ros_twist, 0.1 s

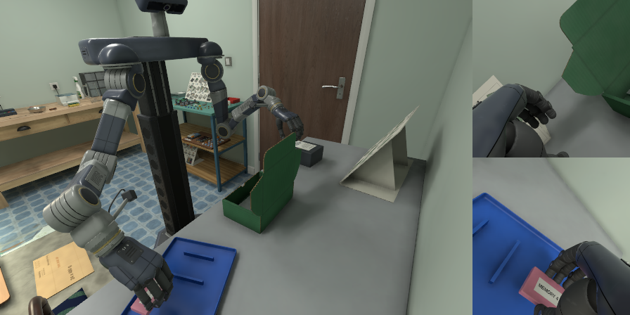R 532 -474 846, 0 0 -100, 93 37 0, 36, tips 16 22 124, 21 73 125, 4 72 125, -13 72 122, -28 69 110. L 499 207 959, 32 -12 -94, -87 34 -34, 47, tips 15 -16 124, 21 -78 125, 4 -78 126, -12 -78 121, -27 -80 109. Base. Camera 883 -583 1305, -58 68 -44, 77 63 -5

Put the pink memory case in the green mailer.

right_twist: {linear: {x: -0.008, y: 0.159, z: 0.098}, angular: {x: -0.01, y: 0.00, z: -0.11}}
right_gripper: {position: 0.021}
right_thumb: {thumb_x: 0.000, thumb_y: 0.000, thumb_z: 0.000}
right_index: {index_x: 0.000, index_y: 0.000, index_z: 0.000}
right_middle: {middle_x: 0.000, middle_y: 0.000, middle_z: 0.000}
right_ring: {ring_x: 0.000, ring_y: 0.000, ring_z: 0.000}
right_little: {little_x: 0.000, little_y: 0.000, little_z: 0.000}
left_twist: {linear: {x: 0.000, y: 0.003, z: -0.001}, angular: {x: 0.00, y: 0.00, z: 0.00}}
left_gripper: {position: 0.047}
left_thumb: {thumb_x: 0.000, thumb_y: 0.000, thumb_z: 0.000}
left_index: {index_x: 0.000, index_y: 0.000, index_z: 0.000}
left_middle: {middle_x: 0.000, middle_y: 0.000, middle_z: 0.000}
left_ring: {ring_x: 0.000, ring_y: 0.000, ring_z: 0.000}
left_little: {little_x: 0.000, little_y: 0.000, little_z: 0.000}
cmd_vel: {linear: {x: 0.000, y: 0.000}, angular: {z: 0.00}}
